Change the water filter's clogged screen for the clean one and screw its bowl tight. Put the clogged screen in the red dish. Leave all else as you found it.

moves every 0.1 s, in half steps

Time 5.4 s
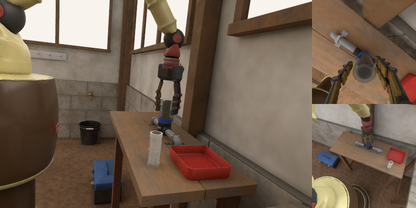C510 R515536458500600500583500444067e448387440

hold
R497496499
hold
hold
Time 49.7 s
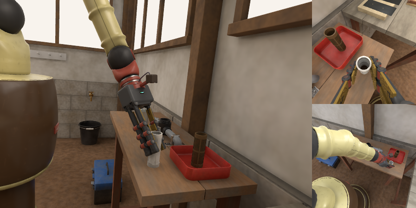C510 R505548383546581463438500422032e413407416

hold
hold
hold
R498486505
R499472512500498500500
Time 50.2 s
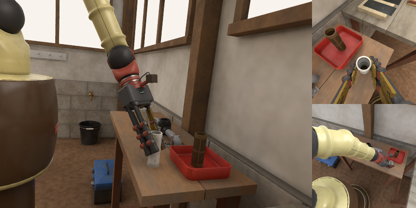C510 R505547384546581463438500422032e413406416

R502450521500496500500
R502432530501494502500
R505420545501492502500
R508420556501488502500
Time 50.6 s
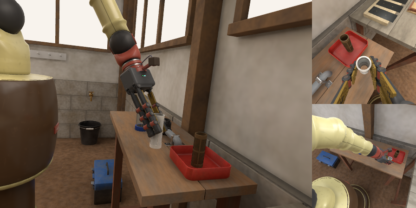C510 R506534391548581466441500419032e410395419

R510434573501484502500
R511452588502482504500
R513472597501480502500
R515488600501478502500
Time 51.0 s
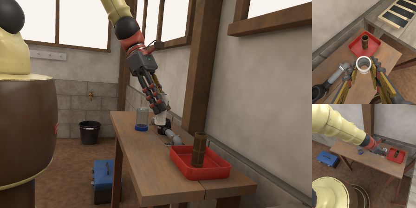C510 R508524406550582471450500413032e409385424

R512498604503478501500
R513496605502478499500
R512496604502478499500
R511498602502478499500
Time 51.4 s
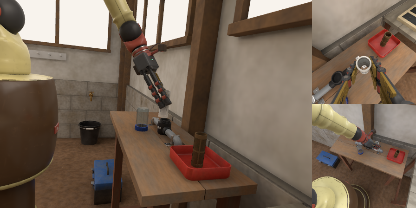C510 R511523431554582480466499406032e410385430

R513498601502478499500
R513498597501478497500
R510500582501480497500
R507502562502486499500
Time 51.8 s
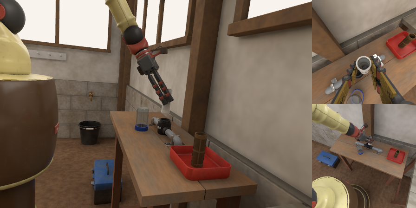C510 R514524452557581488481499402032e412387437

R504506534504492498500
R500512513502496499500
R498508501
hold
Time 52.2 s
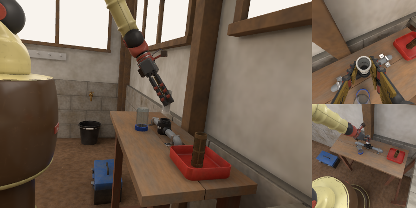C510 R515526457558581490484500401032e413389438

hold
hold
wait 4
R498500496
R498504496
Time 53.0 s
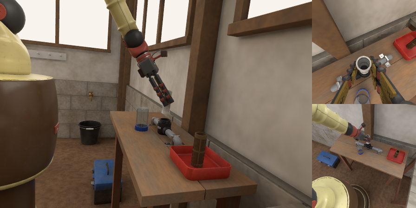C510 R515526457558581490484500401032e413389438

R499508498
R499508498
R498508496
R498508496
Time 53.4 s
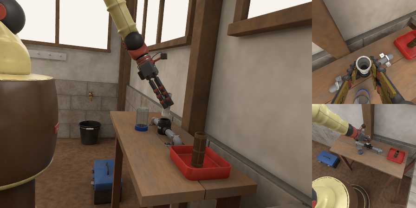C510 R515529457558581490484500401032e414391439

R499508498
R497508499
R497508499
R498508496
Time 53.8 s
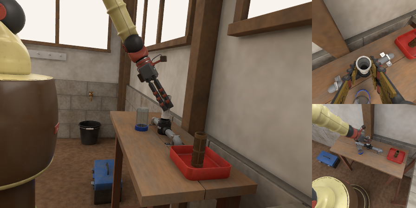C510 R515531457558581490484500401032e415393439

R498508496
R498508496
R499508498
R499508498
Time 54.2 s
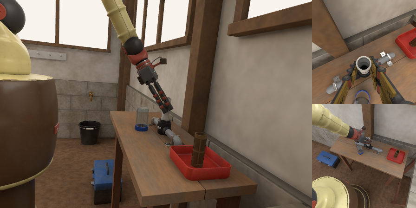C510 R515533457558581490484500401032e415395439

R496508497
R496508497
R499508498
R499506498500500500526
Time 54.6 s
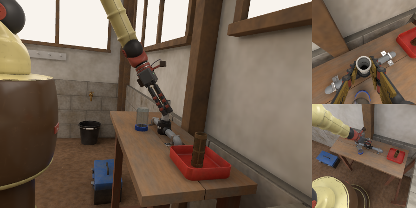C510 R515536457558581490484500401032e416397439

hold
hold
hold
hold
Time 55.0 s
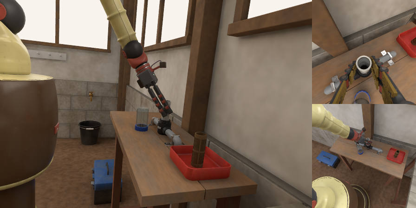C510 R515537457558581490484499401040e416397440

hold
hold
hold
hold
hold
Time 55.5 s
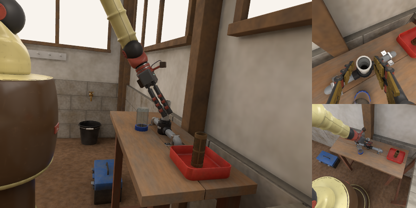C510 R515537457558581490484499401058e416397440

R492488497
R482474500
R470456502
R460448505501500502518
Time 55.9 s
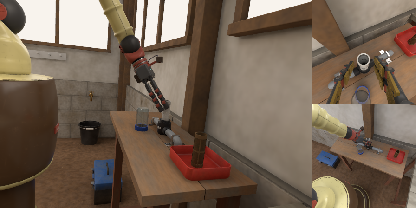C510 R510530458558581490484500401058e412393439

R461452506503500505500
R467466506505504513500
R473484505506506521500
R476498506509508527500
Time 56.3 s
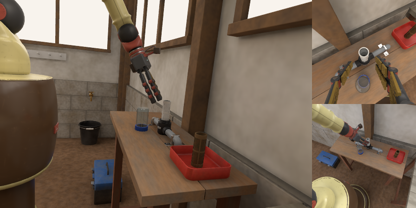C510 R503524459549587492481502402072e411382439

R474504506511510530500
R473502505509512531500
R471500506509510531500
R470502506509510531500
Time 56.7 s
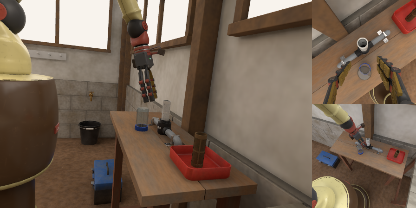C510 R498525461528596496473503404076e423372442

R470502506507512532500
R470502506508512534500
R475502508508510529500
R480504505506506524500
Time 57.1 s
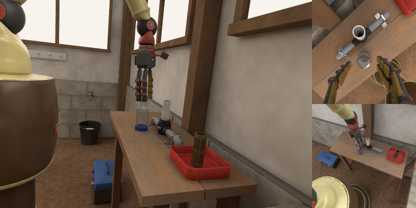C510 R492526463506600499465501407076e428373442

R486508503504504516500
R491514500
R496512497502502504500
R499504498
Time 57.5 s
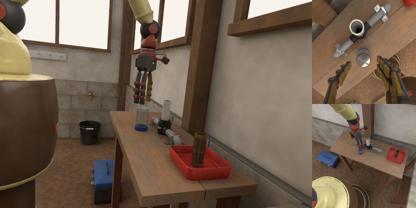C510 R491529463500600500463500407076e432375442

R499498498500500500500
hold
R497498499500500500492
R499506498
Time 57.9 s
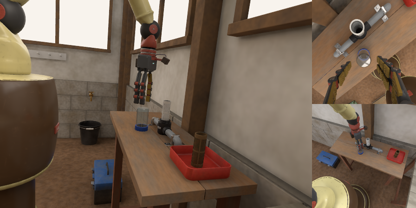C510 R491529464500600500463500407076e432375442

R499518498
R497536499
R497552499
R496558497
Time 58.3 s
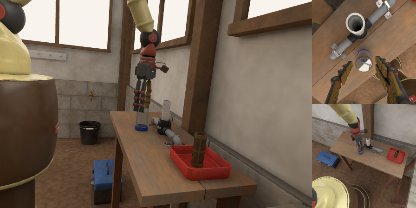C510 R491539464499600500463500407068e437380444

R499554498501498497500
R497542499
R496532497
R499516498
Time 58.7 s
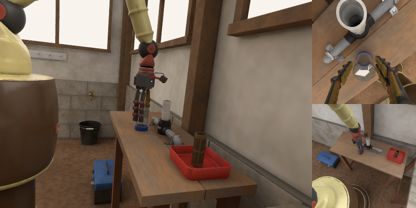C510 R491548464500600500464500407068e443386447

hold
hold
R496496497500500500465
hold
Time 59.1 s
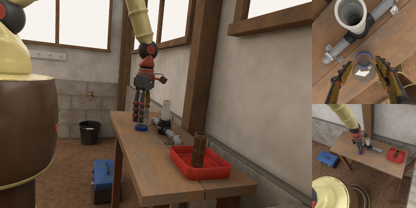C510 R490548464500600500464500407068e444387447

hold
hold
hold
hold
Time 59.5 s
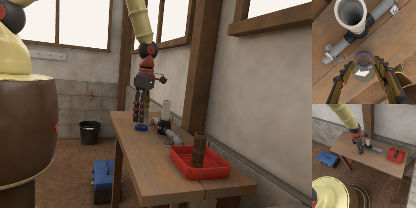C510 R490548464500600500464500407061e444387447

hold
hold
hold
hold
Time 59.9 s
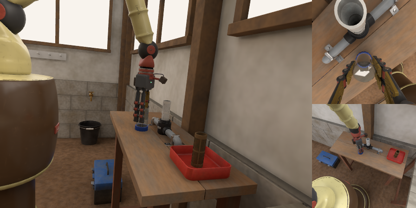C510 R490548464500600500464500407050e444387447

hold
hold
R499484498
R501466497
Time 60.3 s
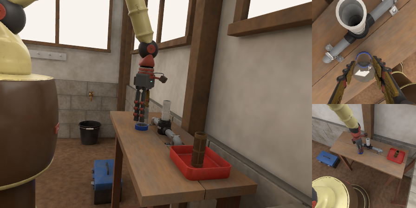C510 R491546464500600500464500407049e443386447

R503438496
R503414496500502500500
R503396496
R504390496
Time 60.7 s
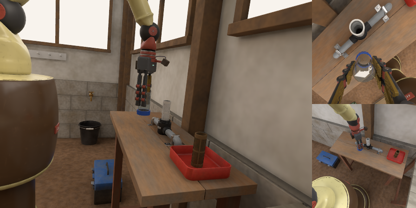C510 R491528463501600500463500407049e433376443

R507388496
R512392496
R523410493501502502500
R538432487501506502500
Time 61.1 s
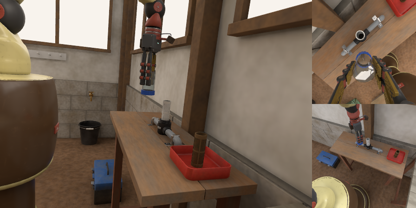C510 R495507463500600501462501408049e421368438

R564458481498508501500
R582478476498508501500
R580490477500508500500
R563496479501508497500
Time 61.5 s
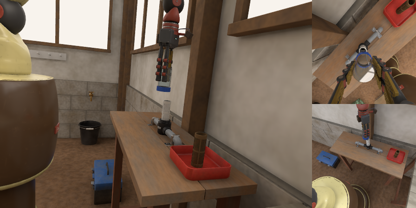C510 R512503458499600500456500410049e429371437

R536506486
R514510493
R503508496499502498500
hold
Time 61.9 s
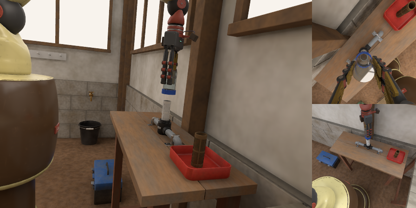C510 R515505457500600500454500411049e433374436

hold
hold
R496508497
R495524498
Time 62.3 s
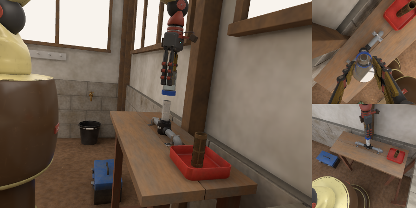C510 R515506457500600500454500411049e433374437

R495550498
R496570497
R496584497
R499582498
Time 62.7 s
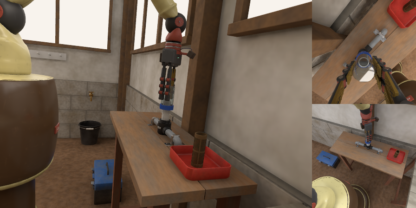C510 R515521457500600500454500411049e440380438

R496564497
R496544497
R496526497
R496516497
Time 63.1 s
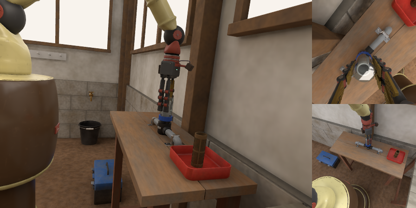C510 R515533457500600500454500411050e446386440

hold
R498502496
hold
hold
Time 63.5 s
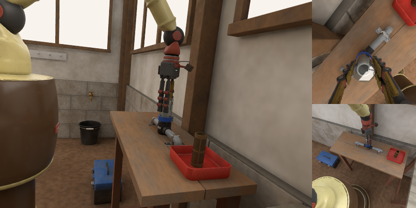C510 R515534457500600500454500411050e446386440

R498502496500544500500
R498502496502588499500
R498502496502606499500
R497502495500608500500
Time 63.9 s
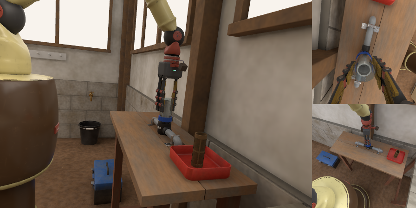C510 R515534458500600500411500454049e446386440

R497502495500608500500
R497502495499608498500
R497502495499608498500
R497502495499608498500e511504504
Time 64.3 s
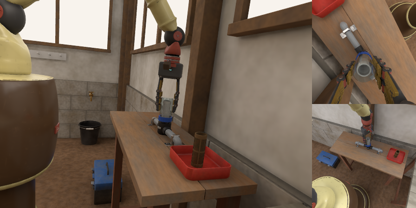C510 R515534458500600500403500523049e447387440

R496502496499608498500
R496502496499608498500
R496502496497608499500
R496502496497608499500
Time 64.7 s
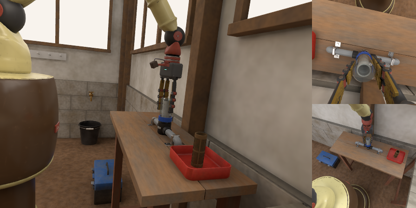C510 R515534457500600501449499586049e447386440

R496502496497608499500
R496502496497608499500
R496502496497608499500
R496502496497608499500
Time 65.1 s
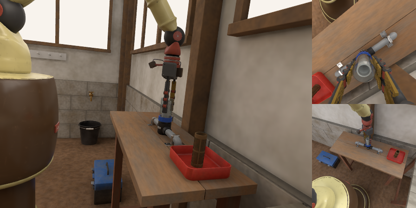C510 R515534457500600501527499596049e447386439

R496502496496608502500
R496502497496608502500
R495502498496608502500
R496502497496608502500
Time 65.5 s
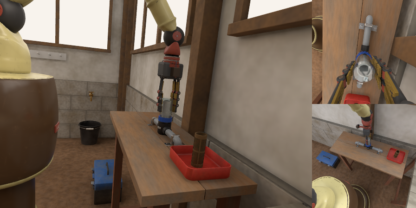C510 R515534457501600501593499538049e447386439

R496502497498608501500
R496502497499608503500
R496502497499608503500
R496502497499600503500
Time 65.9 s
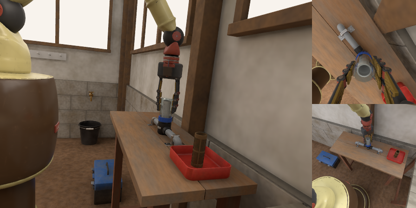C510 R515534457501600501592499460049e446386440

R496502497499562503500
R497502499499524503500
hold
hold
R499496498500500500500
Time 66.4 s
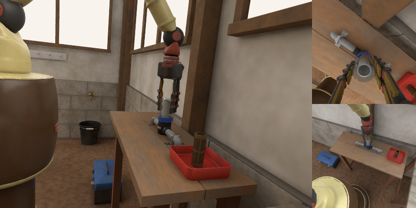C510 R515534457501600500582499443049e446387440

hold
hold
hold
R499498498500500500511
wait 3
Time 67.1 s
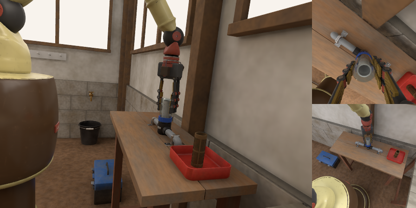C510 R515534457501600500582499443049e446386440

hold
hold
R496496497500498500500
R496498497501464502500
